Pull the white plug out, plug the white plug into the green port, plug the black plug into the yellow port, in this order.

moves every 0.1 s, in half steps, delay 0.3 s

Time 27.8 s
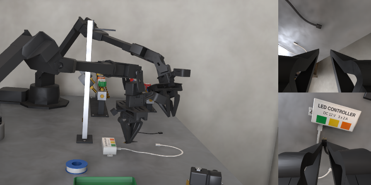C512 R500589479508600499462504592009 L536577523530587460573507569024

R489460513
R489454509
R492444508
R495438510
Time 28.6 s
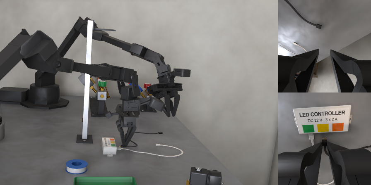C512 R497593480509600499484503599009 L536577523530587460573507569024

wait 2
R501438512512500493500
R499438514512500495500
R497438514
R495438512
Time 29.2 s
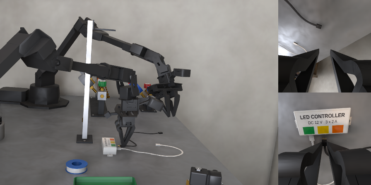C512 R496593480509600499484503599009 L536577523530587460573507569024

R495440510
R495440510
R495442512
R493442512
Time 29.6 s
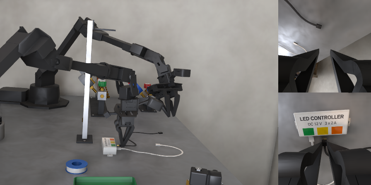C512 R495592480509600499484502599009 L536577523530587460573507569024

R493442514510500495500
R491444514
R491444514
R489446513510498497500
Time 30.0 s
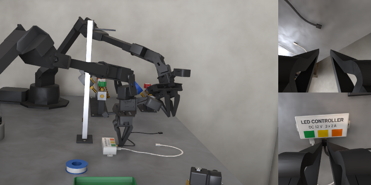C512 R494592480509600499485502599009 L536577523530587460573507569024

R483450515
R477452519508496498500
R475452521
hold
